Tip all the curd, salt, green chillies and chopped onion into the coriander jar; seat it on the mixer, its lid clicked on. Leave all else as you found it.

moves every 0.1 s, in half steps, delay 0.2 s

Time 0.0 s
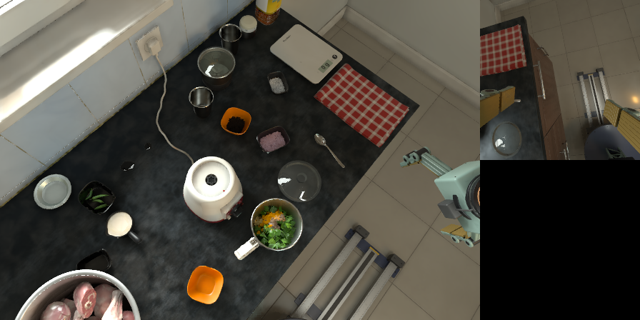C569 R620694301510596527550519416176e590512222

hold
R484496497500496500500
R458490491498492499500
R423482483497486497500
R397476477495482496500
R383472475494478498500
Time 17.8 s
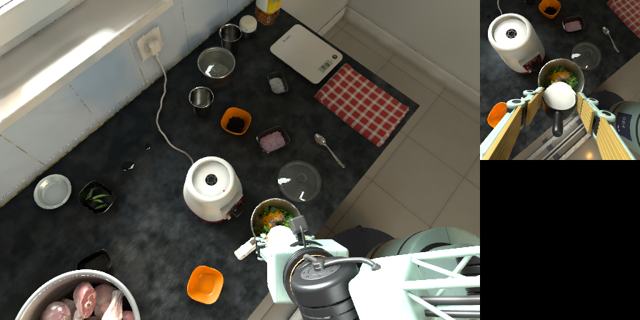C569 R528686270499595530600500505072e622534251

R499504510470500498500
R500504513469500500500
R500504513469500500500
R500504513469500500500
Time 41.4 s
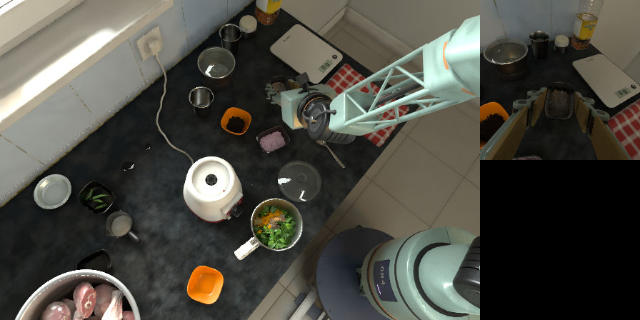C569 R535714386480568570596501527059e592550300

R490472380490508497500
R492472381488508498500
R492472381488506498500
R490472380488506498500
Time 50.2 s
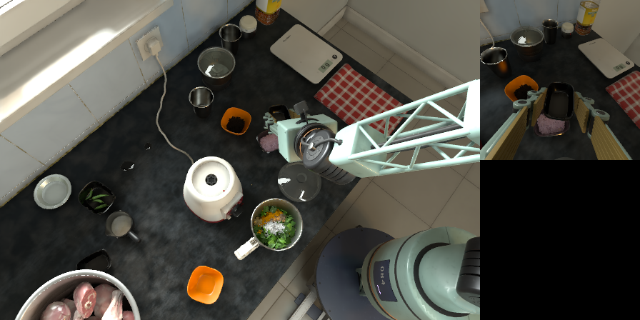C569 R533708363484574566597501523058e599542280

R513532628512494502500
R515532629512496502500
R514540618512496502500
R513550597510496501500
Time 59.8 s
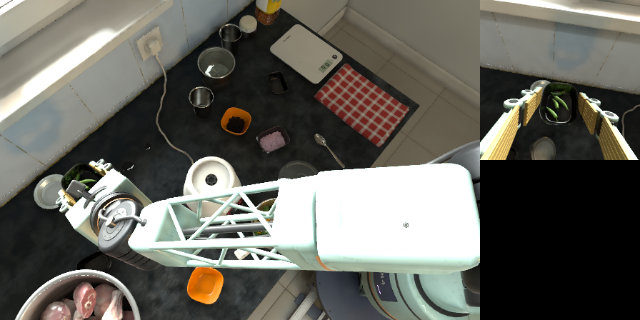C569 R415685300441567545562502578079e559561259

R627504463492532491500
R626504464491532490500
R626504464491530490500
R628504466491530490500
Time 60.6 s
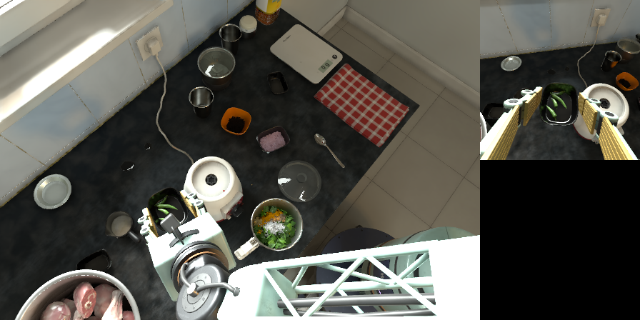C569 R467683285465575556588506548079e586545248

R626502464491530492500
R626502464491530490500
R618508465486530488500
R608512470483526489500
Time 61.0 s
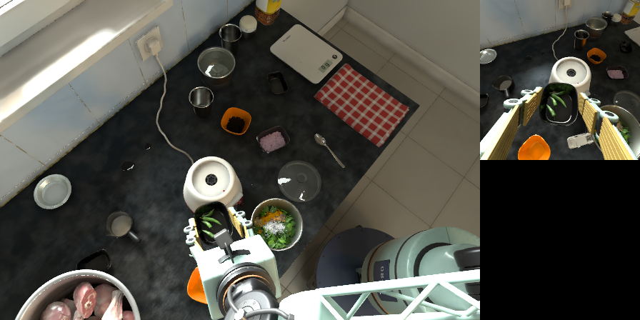C569 R493683278477579556595506530079e599540245

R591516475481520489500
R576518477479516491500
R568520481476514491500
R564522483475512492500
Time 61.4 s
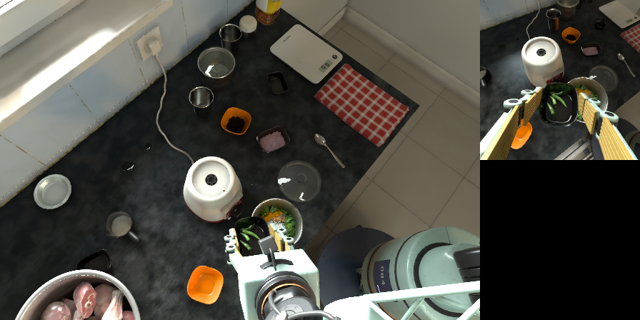C569 R514685272489586550599504515079e610537246

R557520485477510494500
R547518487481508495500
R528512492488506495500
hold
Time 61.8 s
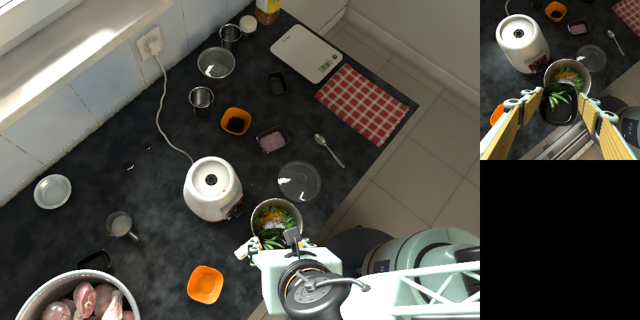C569 R526689268496593536600502507079e618535249

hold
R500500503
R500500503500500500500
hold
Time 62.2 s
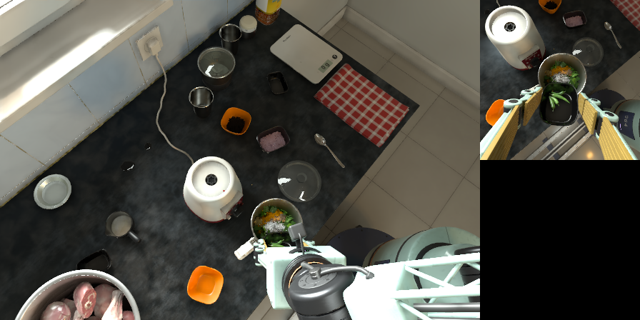C569 R529690267498595533600500505079e620534250

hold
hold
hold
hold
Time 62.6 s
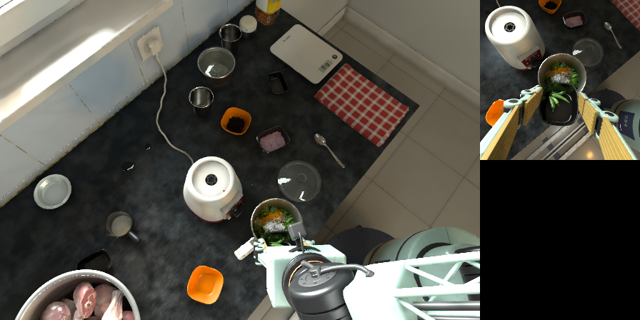C569 R529690268498595533600500505079e620534250

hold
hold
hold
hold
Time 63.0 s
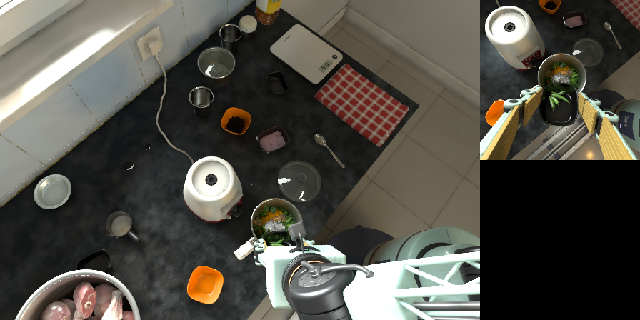C569 R529690268498595533600500505079e620534250

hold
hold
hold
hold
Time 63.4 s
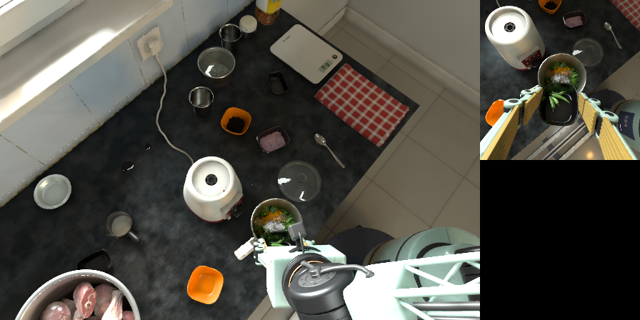C569 R529690268498595533600500505079e620534250

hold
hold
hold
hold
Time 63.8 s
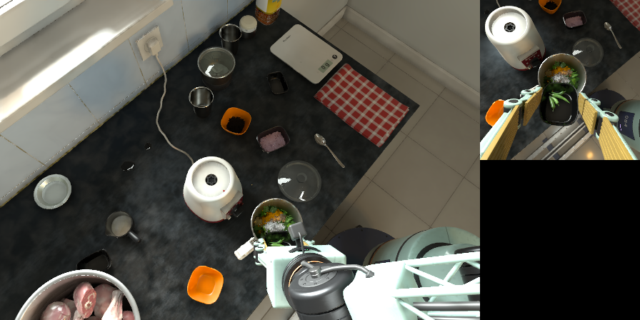C569 R529690268498595533600500505079e620534250

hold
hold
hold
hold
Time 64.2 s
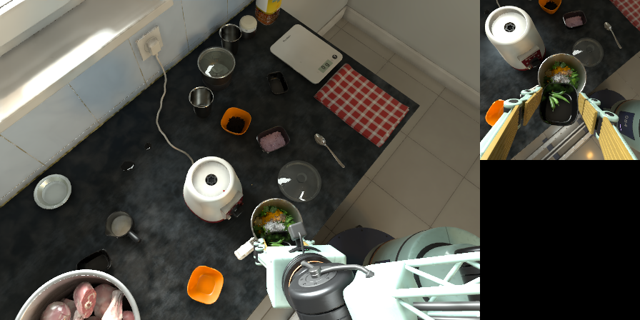C569 R529690268498595533600500505079e620534250

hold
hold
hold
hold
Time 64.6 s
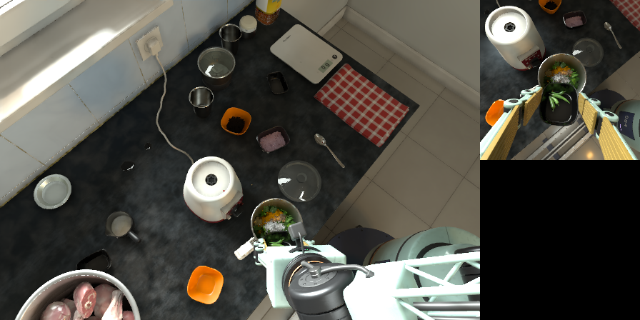C569 R529690268498595533600500505079e620534250

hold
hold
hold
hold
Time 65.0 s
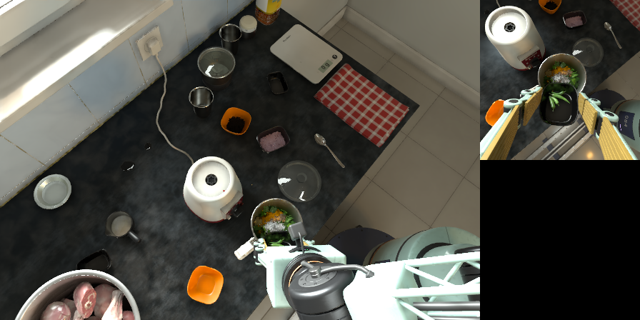C569 R529690268498595533600500505079e620534250

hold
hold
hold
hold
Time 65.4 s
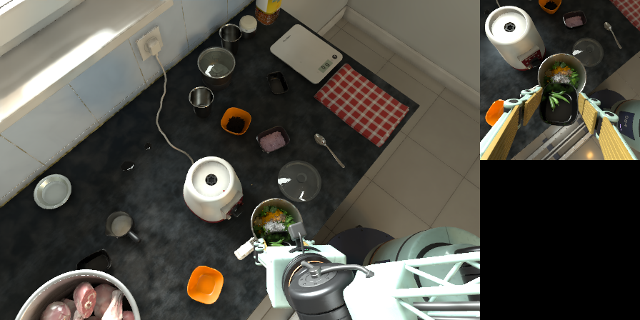C569 R529690268498595533600500505079e620534250

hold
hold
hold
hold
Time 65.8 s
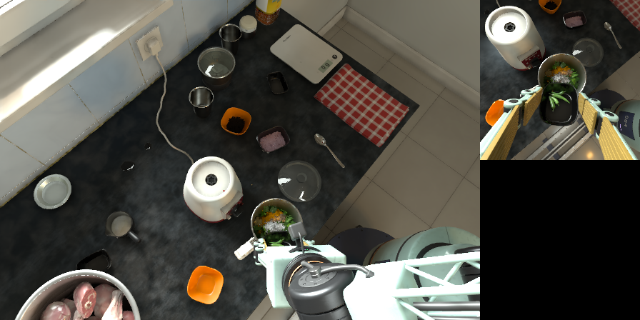C569 R529690268498595533600500505079e620534250

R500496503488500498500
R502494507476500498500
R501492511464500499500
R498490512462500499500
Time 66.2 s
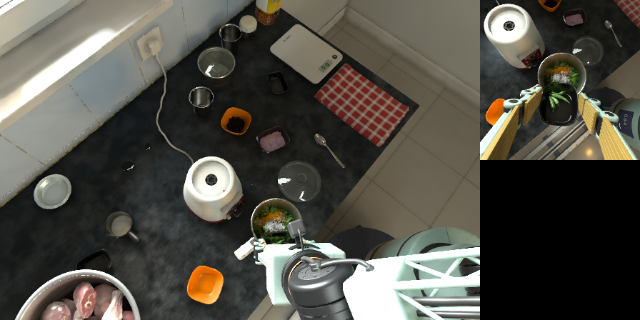C569 R529690268499596528600499505079e620534251

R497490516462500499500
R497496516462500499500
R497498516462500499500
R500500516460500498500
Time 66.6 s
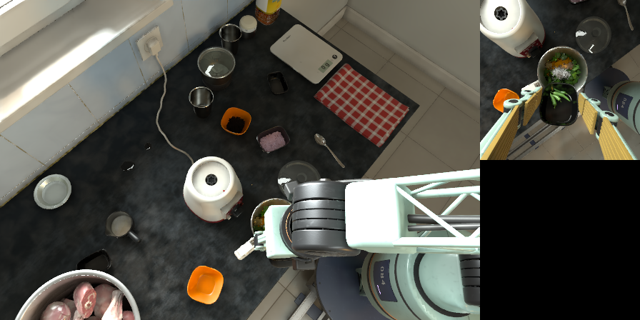C569 R529688271500600501600500506079e623534257

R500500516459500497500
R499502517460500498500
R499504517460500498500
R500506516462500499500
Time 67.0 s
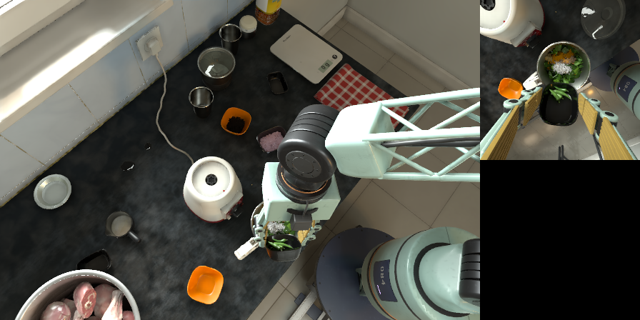C569 R528688274502596472600500506079e617535265

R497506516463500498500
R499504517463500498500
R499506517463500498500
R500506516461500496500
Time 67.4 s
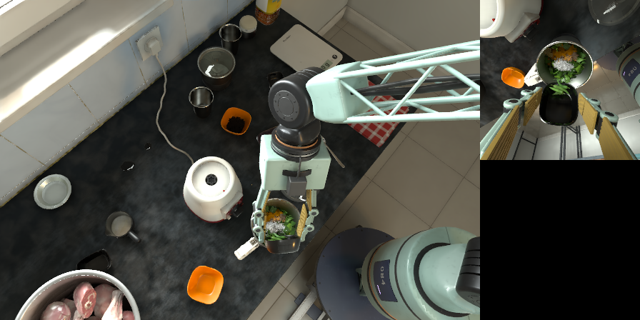C569 R528689277502585447600501505079e606540278

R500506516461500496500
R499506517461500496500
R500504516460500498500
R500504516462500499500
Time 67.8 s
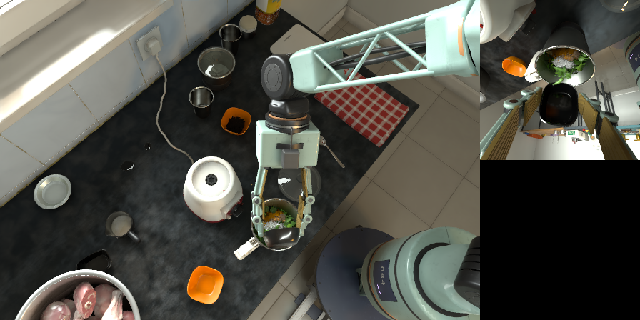C569 R528690281504567426600500505079e594547294

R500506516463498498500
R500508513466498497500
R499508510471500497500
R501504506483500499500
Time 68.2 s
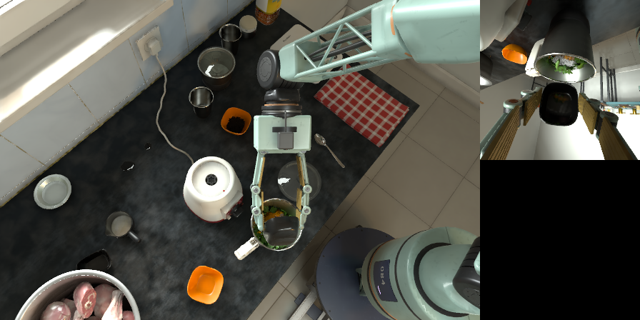C569 R528691284505546411600500505079e582558311

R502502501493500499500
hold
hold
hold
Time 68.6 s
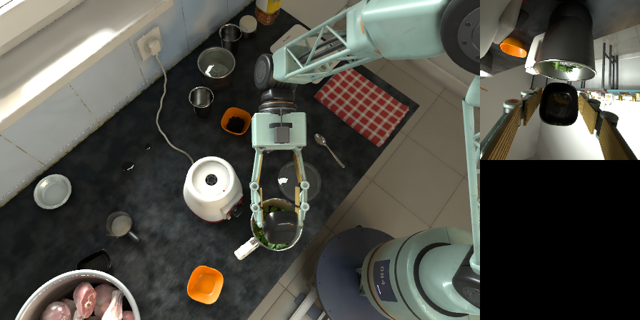C569 R528692285505535406600500505079e576566320

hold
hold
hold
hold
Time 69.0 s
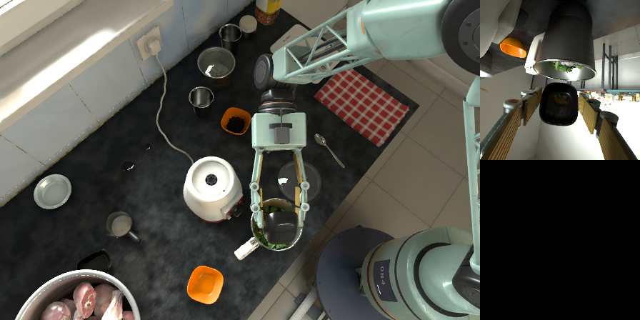C569 R528692285505536407600500505079e576566319

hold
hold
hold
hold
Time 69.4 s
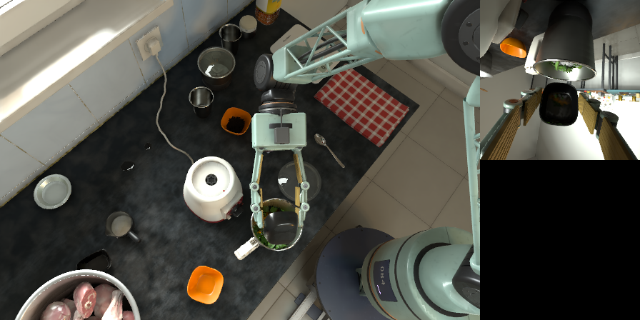C569 R528692285505536407600500505079e576566319

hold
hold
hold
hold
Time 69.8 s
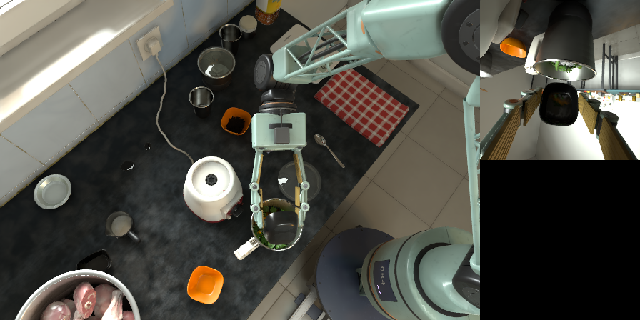C569 R528692285505536407600500505079e576566319

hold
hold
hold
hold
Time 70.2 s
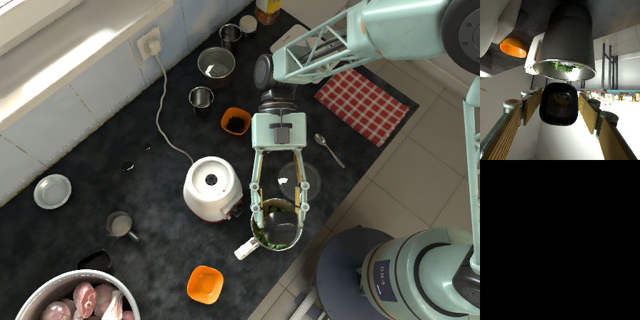C569 R528692285505536407600500505079e576566319

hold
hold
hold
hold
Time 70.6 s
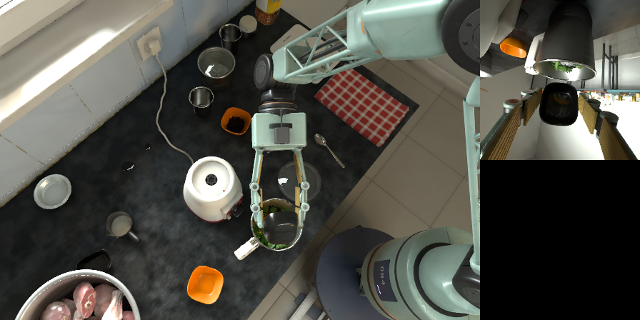C569 R528692285505536407600500505079e576566319

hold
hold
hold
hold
